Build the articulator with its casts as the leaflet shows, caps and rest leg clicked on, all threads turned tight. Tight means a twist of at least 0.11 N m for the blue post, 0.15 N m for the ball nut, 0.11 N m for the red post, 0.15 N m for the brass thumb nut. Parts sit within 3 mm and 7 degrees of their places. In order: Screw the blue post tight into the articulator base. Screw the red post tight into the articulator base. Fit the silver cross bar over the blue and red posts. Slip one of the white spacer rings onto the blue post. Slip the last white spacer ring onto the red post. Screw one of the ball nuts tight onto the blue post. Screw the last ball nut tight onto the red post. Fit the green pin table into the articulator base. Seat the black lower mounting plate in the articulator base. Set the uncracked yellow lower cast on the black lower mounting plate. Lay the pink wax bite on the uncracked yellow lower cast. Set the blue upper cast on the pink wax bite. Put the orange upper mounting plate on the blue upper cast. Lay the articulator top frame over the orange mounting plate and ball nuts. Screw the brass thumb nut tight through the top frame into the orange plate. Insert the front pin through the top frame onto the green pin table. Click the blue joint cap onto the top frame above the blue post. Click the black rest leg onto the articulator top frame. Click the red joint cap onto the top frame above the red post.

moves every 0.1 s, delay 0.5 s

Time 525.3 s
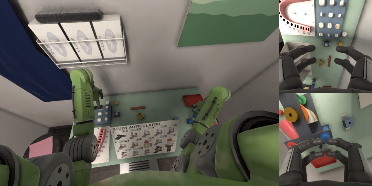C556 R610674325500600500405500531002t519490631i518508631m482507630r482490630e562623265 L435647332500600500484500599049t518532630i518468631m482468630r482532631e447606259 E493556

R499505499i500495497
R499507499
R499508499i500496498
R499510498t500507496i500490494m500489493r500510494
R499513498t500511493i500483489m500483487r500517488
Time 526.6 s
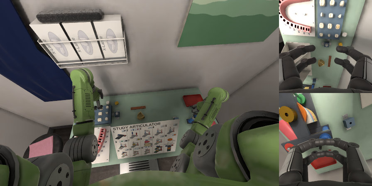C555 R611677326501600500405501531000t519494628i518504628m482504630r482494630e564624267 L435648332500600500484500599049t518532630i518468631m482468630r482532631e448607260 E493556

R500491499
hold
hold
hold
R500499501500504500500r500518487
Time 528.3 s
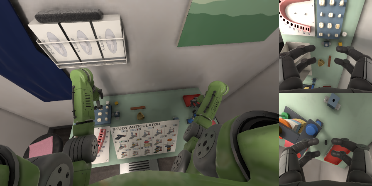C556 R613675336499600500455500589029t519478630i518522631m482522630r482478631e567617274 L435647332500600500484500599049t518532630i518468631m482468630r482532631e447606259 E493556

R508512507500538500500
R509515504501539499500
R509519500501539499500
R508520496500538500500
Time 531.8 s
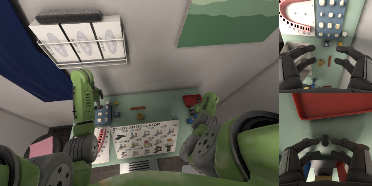C556 R625710339500600500600500500021t519482630i518519631m482519630r482481631e579617285 L435648332500600500484500599049t518532630i518468631m482468630r482532631e447607259 E493556

Rt499500499i500498499m500498499r500502499
Rt499503498i500493496m500495497r500505497
Rt500506496i500489493m500491494r500509494
R500496499t500508496i500488493m500491495r500510494
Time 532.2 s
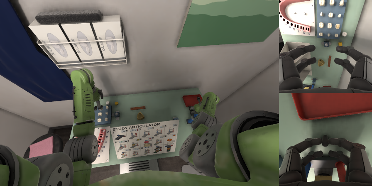C556 R625710339500600500600500500014t519485631i518514631m482514630r482487631e579617285 L435648332500600500484500599049t518532630i518468631m482468630r482532631e447607259 E493556

R500491499t500510495i500487493m500491496r500509495
R500482499500498500500i500486493
R500472498500495500500r500508496
R501463498500486500500i500485492m500492496r500509495
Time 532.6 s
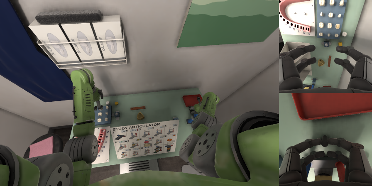C556 R625710339500600500600500500011t518485630i518512630m482508628r482493628e579617285 L435648332500600500484500599049t518532630i518468631m482468630r482532631e447607259 E493556

R503458497500474500500t500510495
R504455496500466500500i500485491
R505454496500463500500
R509456494499462500500
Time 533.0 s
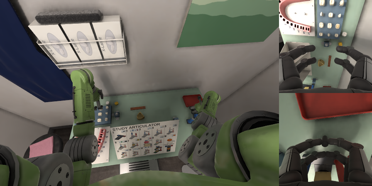C556 R625703339500600500600500503010t518486630i518512631m482506627r482494628e578615283 L435648332500600500484500599049t518532630i518468631m482468630r482532631e447607258 E493556

R516460489499462500500
R520465482499462500500
R518470474500462501500
R506475469500463501500
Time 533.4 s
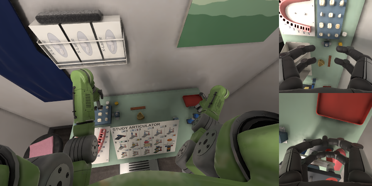C556 R627685338501600501589499545010t518486630i518512631m482506628r482494628e576611280 L435648332500600500484500599049t518532630i518468631m482468630r482532631e447607259 E493556

R489480468499465500500
R480488473499470499500
R480499481499478500500e483510485
R486508488499486501500
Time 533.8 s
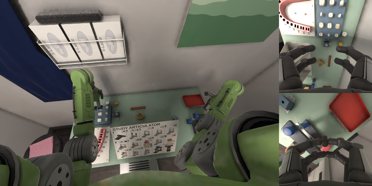C556 R634670331500600501552499586010t518486630i518512631m482506628r482494628e578607277 L435648332500600500484500599049t518532630i518468631m482468630r482532631e447607259 E493556

R493512495
R499510499i499484491
R500506499i499484491
Ri499484491
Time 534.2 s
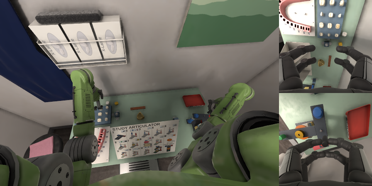C555 R629665321501600501511499599010t518486630i518512631m482506628r482494628e571609269 L435648332500600500484500599049t518532630i518468631m482468630r482532631e447607259 E493556

Ri499484491
Ri498484491
Ri498484491
Ri498484491
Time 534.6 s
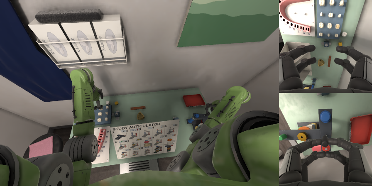C556 R627668320500600500506500600010t518486630i518512631m482506628r482494628e570611268 L435648332500600500484500599049t518532630i518468631m482468630r482532631e447606259 E493556

Ri498484491
Ri498484491
Ri498484491
Ri498484490
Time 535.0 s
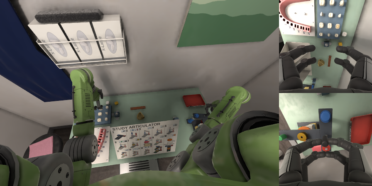C556 R627668320500600500506500600010t518486630i518512631m482506628r482494628e570611268 L435648332500600500484500599049t518532630i518468631m482468630r482532631e447607259 E493556

R499499500501500501500i498484490
R499501501502500502500i498484490
R499502501502500503500i498484490
R499504500i498484490
R499505499i498484490
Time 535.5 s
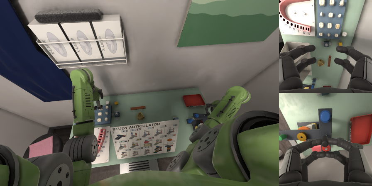C556 R627668320500600500506500600010t518486630i518512631m482506628r482494628e570611268 L435648332500600500484500599049t518532630i518468631m482468630r482532631e447607259 E493556

R499506499i498484490
R499505499i498484490
R500504499i497484490
R499505499i497484490
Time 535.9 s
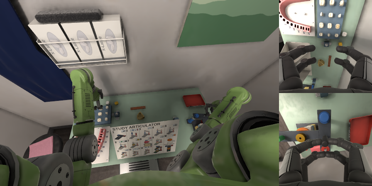C556 R627669320497600502506498600010t518486630i518512631m482506628r482494628e571611268 L435648332500600500484500599049t518532630i518468631m482468630r482532631e447607259 E493556

R499505499i497484490
R499505499i497484490
R500504499i497484490
R500503499i497484490
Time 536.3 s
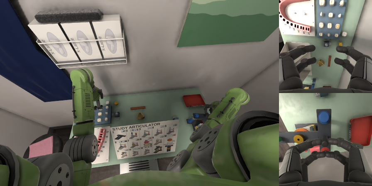C556 R627672320497600502506498600010t518486630i518512631m482506628r482494628e571612268 L435648332500600500484500599049t518532630i518468631m482468630r482532631e447607259 E493556

Ri497484491
R499499499i497484491
Rt501509495i497484491
Ri497484490
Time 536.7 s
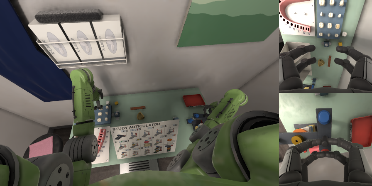C556 R627674321497600502506498600010t518486630i518512631m482506628r482494628e571613268 L435648332500600500484500599049t518532630i518468631m482468630r482532631e447607259 E493556

Ri497484490
Ri497484490
Ri497484490
Rt499515490i497476483m500484488r500517488
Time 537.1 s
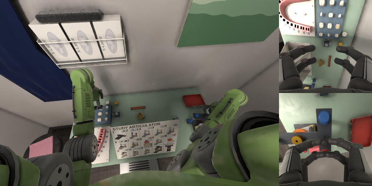C556 R627674321497600502506498600010t518486630i518512631m482506628r482494628e571613268 L435648332500600500484500599049t518532630i518468631m482468630r482532631e447607259 E493556

Rt499522483i498468471m500475478r500526477
R500502499t500523483i498467470m500474478r500526477
R500506499t501525482i498465469m500473477r500527476
R499509498t501523484i497467473m500475480r500525479
R498512498t499525483i498465470m500473477r500527476
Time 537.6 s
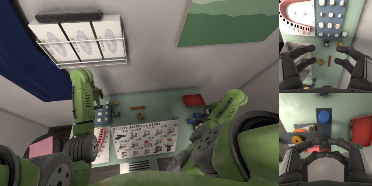C556 R627674321497600502506498600010t519486630i518512631m482506628r482494628e571613268 L435648332500600500484500599049t518532630i518468631m482468630r482532631e447607259 E493556

R498513498i498465469
R499512498t500525481i498465469m500473476
Ri500465470
R499511498
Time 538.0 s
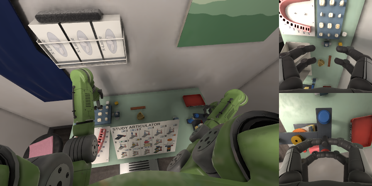C555 R627674321497600502506498600010t520486630i518512630m482505627r482495628e571613269 L435648332500600500484500599049t518532630i518468631m482468630r482532631e447607259 E493556

R499508498
R499502498t498525483i500465472
R499498499
R500494499
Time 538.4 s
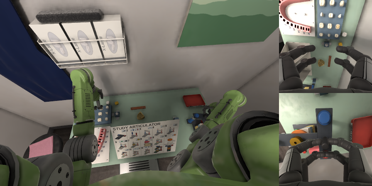C555 R627676321497600503506498600010t519486630i518513630m482505628r482495628e572614269 L435648332500600500484500599049t518532630i518468631m482468630r482532631e448607260 E493556

R501493499t499525479i500465468
hold
hold
hold
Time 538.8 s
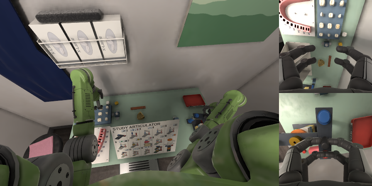C555 R627676321496600502506498600010t520486631i518512631m482505628r482495628e571613268 L435648332500600500484500599049t518532630i518468631m482468630r482532631e447607259 E493556

hold
Rt500520484i500471477m500478483r500522483
R499497499t500507495i500488494m500491495r500509495
Rt500499500i500500501m500499500r500501500
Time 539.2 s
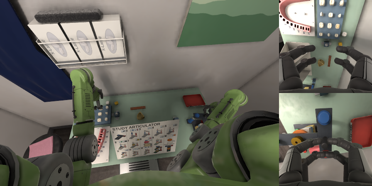C556 R627674320496600502506498600009t519487633i518512632m482505628r482495628e571613268 L435647332500600500484500599049t518532630i518468631m482468630r482532631e447606259 E493556

R499497499t500498500i500501500m500501500r500499500
R499493499i500502500m500502500r500498500
R500487498500501500500t500498499i500502499m500502499r500498499
R504483492500505500500t499496499i500505499m500506500r500494500
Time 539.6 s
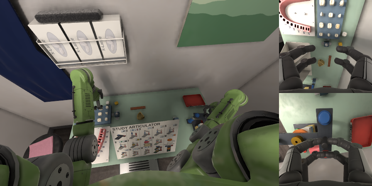C556 R627674320497600502506498600009t519487633i518512632m482505628r482495628e571613268 L435648332500600500484500599049t518532630i518468631m482468630r482532631e447606259 E493556

R509485484499512500500t499491497i500510498m500512501r500488501
R516497475499523500500t500490498i500512498m500517502r500484502
R521511467499533500500t500493499r500487502
R524520462499538500500i500504500m500508501r500492501
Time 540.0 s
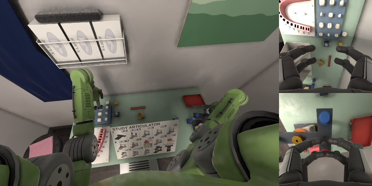C556 R627672320497600502506498600014t519484633i518514633m482507628r482492629e571612268 L435648332500600500484500599049t518532630i518468631m482468630r482532631e447607259 E493556

R524523462498539500500i500501500
R523526464498539500500t500501500
R521530467499539499500r500499500
R519534471499539499500
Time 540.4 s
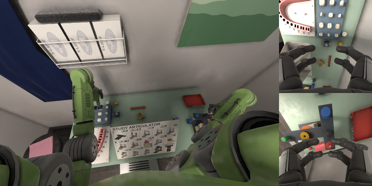C556 R632669313497600502530499595033t518475631i518524631m482520630r482480630e572610265 L435648332500600500484500599049t518532630i518468631m482468630r482532631e447607259 E493556

R517537473499539499500
R516538475499539498500
R515538475499538498500
R514533478499534498500
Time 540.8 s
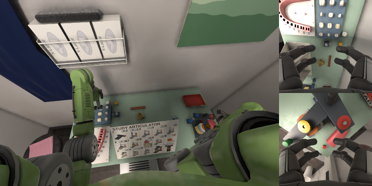C556 R642679298497600501577501564037t518473631i518526631m482525630r482474631e575612262 L435648332500600500484500599049t518532630i518468631m482468630r482532631e447607259 E493556

R512527482499528499500
R508518488500519499500
R504511492500511498500
R501505496500505499500
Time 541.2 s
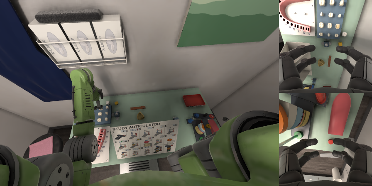C556 R649695287499600501599501513036t518474631i518526631m482525630r482474631e580616260 L435648332500600500484500599049t518532630i518468631m482468630r482532631e447607259 E493556

R499500498500502499500
hold
R499499499
hold
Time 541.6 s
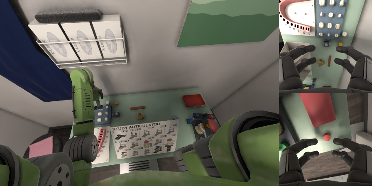C556 R654706280499600500597501477036t518474631i518526631m482525630r482474631e584618259 L434648332500600500484500599049t518532630i518468631m482468630r482532631e447607259 E493556

hold
hold
R499503499e504494501
R499508499
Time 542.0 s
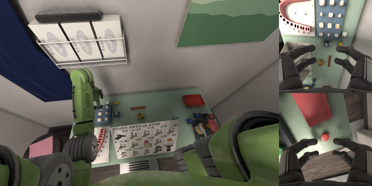C556 R654706280500600500596500474036t518474631i518526631m482525630r482474631e584618259 L435648332500600500484500599049t518532630i518468631m482468630r482532631e447607259 E493556

R499512499
R498516499
R499513499
R499509499
hold
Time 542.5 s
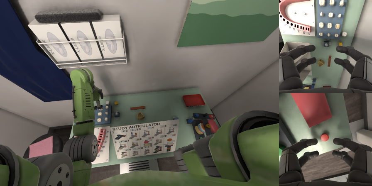C556 R654709280500600500596500474036t518474631i518526631m482525630r482474631e585617260 L435649332500600500484500599049t518532630i518468631m482468630r482532631e447607259 E493556

R499500499500500500500
hold
hold
Rt500503500i500497500m500498501r500503500
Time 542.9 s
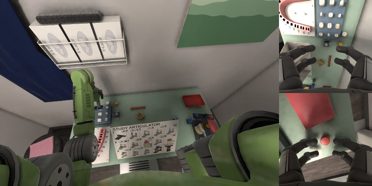C556 R654715280500600500596500474036t518474631i518526631m482525630r482474631e587619260 L435649332500600500484500599049t518532630i518468631m482468630r482532631e447607259 E493556

Rt500508500i500492500m500492501r500508500
Rt500512500i500488500m500488500r500512500
Rt500507500i500492500m500492500r500508500
Rt500499499i500497498m500498498r500502498
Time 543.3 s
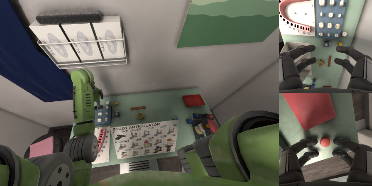C556 R654715280500600500596500474036t518474631i518526631m482525630r482474631e587619260 L435649332500600500484500599049t518532630i518468631m482468630r482532631e447607259 E493556

Rt500500497i500493495m500496496r500504496
Rt500504495i500489493m500492494r500508494
Rt500506496i500491495
R500498499t500509496i500489496m500492497r500508497
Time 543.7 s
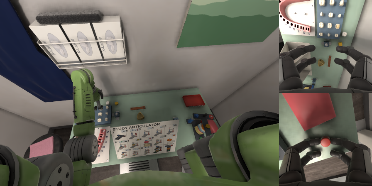C556 R654715280500600500596500474020t518483632i518519632m482516631r482484631e587619260 L435649332500600500484500599049t518532630i518468631m482468630r482532631e447607259 E493556

R500494499t500509497m500495499r500505499
R499487500500499500500i500488495m500496500r500504500
R497476504500493500500
R495466510500487500500
